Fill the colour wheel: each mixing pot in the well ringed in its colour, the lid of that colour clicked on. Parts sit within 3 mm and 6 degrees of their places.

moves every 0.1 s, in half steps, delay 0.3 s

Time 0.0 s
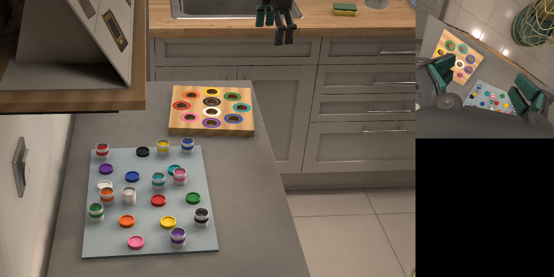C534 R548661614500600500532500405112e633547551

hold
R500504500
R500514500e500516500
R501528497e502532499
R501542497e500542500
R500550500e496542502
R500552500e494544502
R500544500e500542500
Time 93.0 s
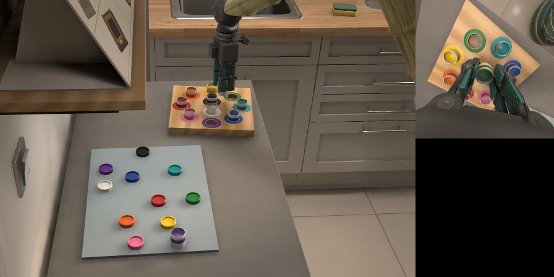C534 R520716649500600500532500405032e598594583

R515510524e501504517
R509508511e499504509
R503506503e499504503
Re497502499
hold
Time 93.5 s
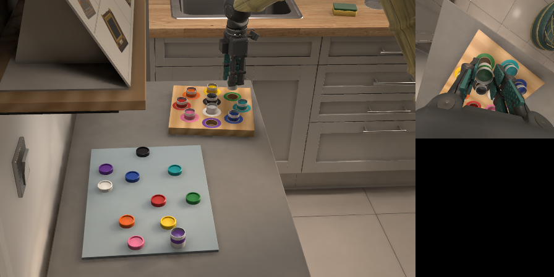C534 R526719659500600500532500405032e600595590

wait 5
R501498497
hold
hold
hold
R502512499
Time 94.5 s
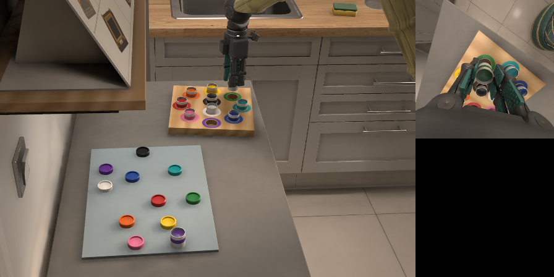C534 R526719658500600501532501405032e600595589

R502524499
R502530499
R501526497
R501522497
R502518499
R500516500
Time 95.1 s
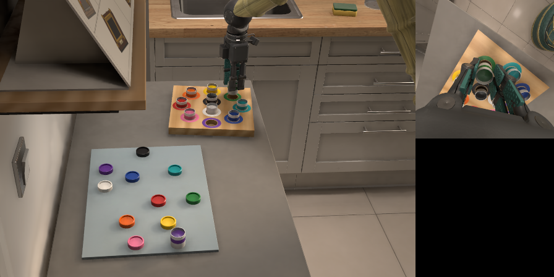C534 R526724658500600500532500405032e598597591

R500516500
R502514499
R502508499
hold
R499500498
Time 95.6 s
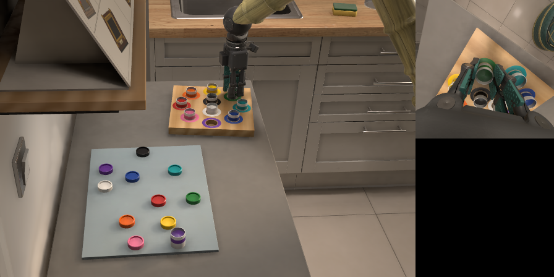C534 R526729658500600500532500405032e596599593

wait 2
R502500499
hold
R502500499500500500518
hold
R500494500
R500488500
R499476494
R497462484
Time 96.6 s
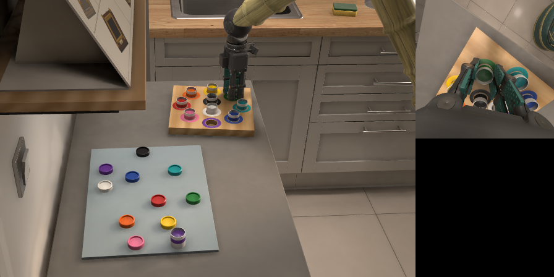C534 R526730658500600501532501405032e596599593

R492458460
R486464432e505480446
R481478410e500482433
R477490395e496486430
R477496390e496488430
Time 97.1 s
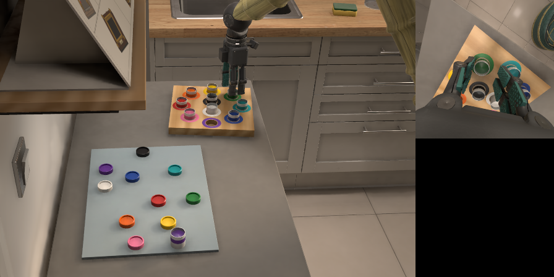C534 R525722653500600501532501405050e599595585

R477498390e496490430
R476498388e497494432
R474498389e497496432
R477500390e498496434
R476500388e498498435
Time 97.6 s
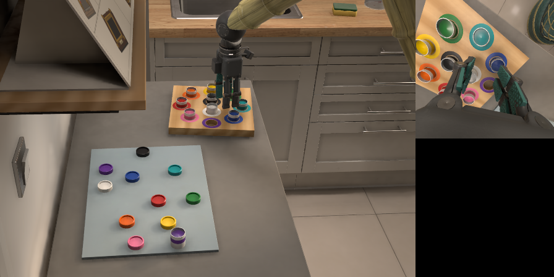C534 R518720624500600501532501405050e597592565

R474498389e500502435
R474498389e500504435
R475498391e500504435
R477500390e500506435
R477500390e501508436
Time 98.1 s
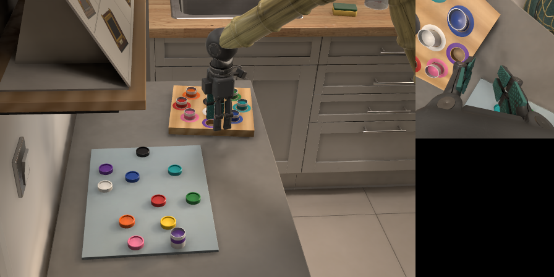C534 R511720591500600501532501405050e597592546

R477498390e502510438
R475498391e502512438
R475500391e501514441
R474500389e501516441
R475498391e502518443
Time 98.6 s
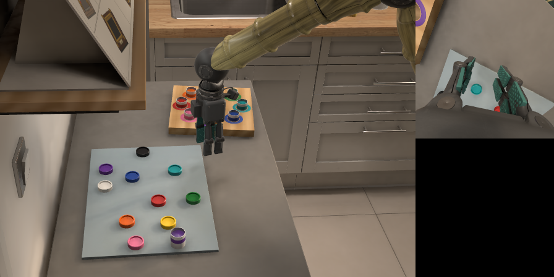C534 R505720564500600501532501405050e597594527

R474498389e502520443
R475500391e502522443
R475500391e501522445
R474500389e497516467
R476500393e493510490
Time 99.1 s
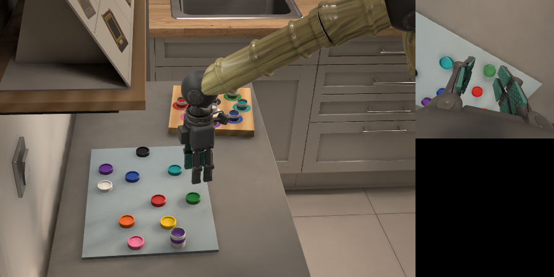C534 R498720534500600501532501405050e597600510

R479500400e489506505
R481502415e488508498
R483504429e488512492
R487508445e485508504
R492510462e486504513
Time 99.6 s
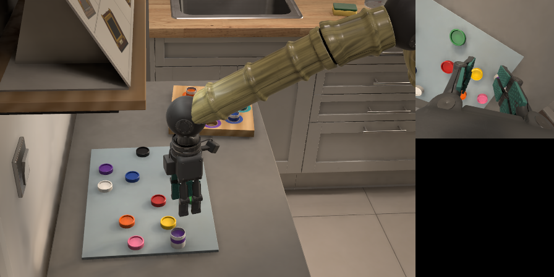C534 R491720504500600501532501405050e595604505

R496510480
R499508492
R500504496
R500502500
hold
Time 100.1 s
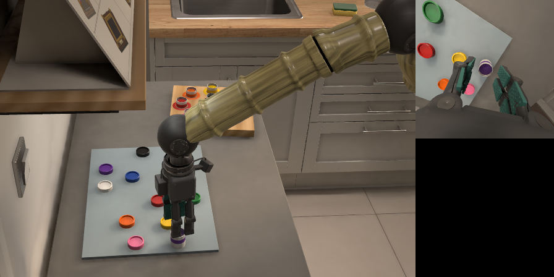C534 R489723495500600501532501405050e592606505

R500500500
hold
hold
R500510500
R500522500
R500528500
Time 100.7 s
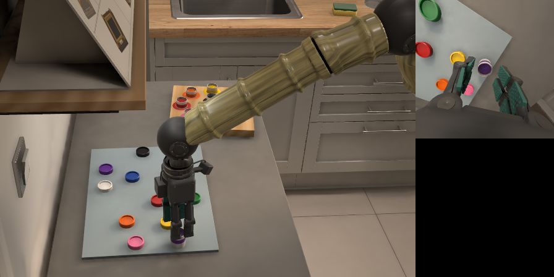C534 R489723495500600501532501405050e592606505

R502526499
R502522499
R500516500
R500508500
hold
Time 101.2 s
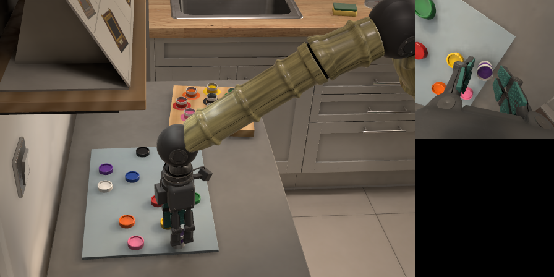C534 R489729495500600501532501405050e590608504

R502498499500500500460
R500500500500500500460
R500500500500500500460
R500500500500500500468
hold
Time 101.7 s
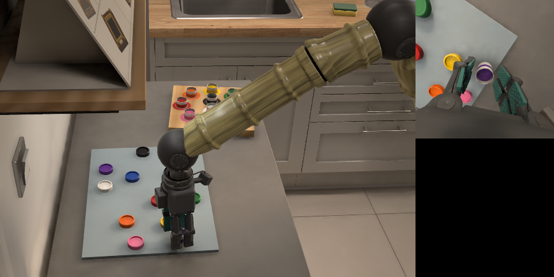C534 R489731495500600501532500405042e589608505

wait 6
R500502500
hold
hold
R501484502
R500466504
R503444518500502500500
R506436534500504500500
R511446563500504500500e526468530
